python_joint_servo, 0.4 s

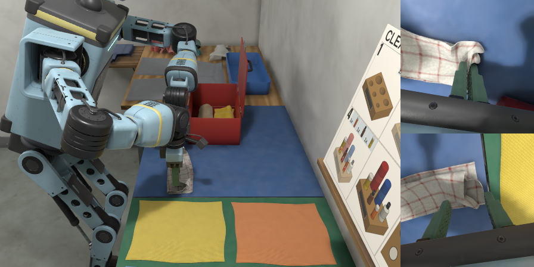R joints 101 68 -100 125 -106 72 -121, 376 -294 55, 0 6 -100, 2 -100 -6, 52. L joints 108 -3 -113 94 -98 64 -76, 367 -89 18, -1 -6 -100, -9 99 -6, 4. Torso joints 434. Base. Camera 460 -1313 769, -1 87 -48, 100 1 0
right.servo_j([1.756, 1.180, -1.743, 2.186, -1.842, 1.261, -2.119])
right.gripper.move(0.052)
left.servo_j([1.882, -0.046, -1.968, 1.633, -1.703, 1.124, -1.325])
left.gripper.move(0.004)
torso.move(0.434)
base.move(0.000, 0.000, 0.000)

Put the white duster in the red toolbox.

right.servo_j([1.737, 1.169, -1.750, 2.153, -1.855, 1.239, -2.155])
right.gripper.move(0.055)
left.servo_j([1.882, -0.047, -1.968, 1.632, -1.703, 1.124, -1.326])
left.gripper.move(0.000)
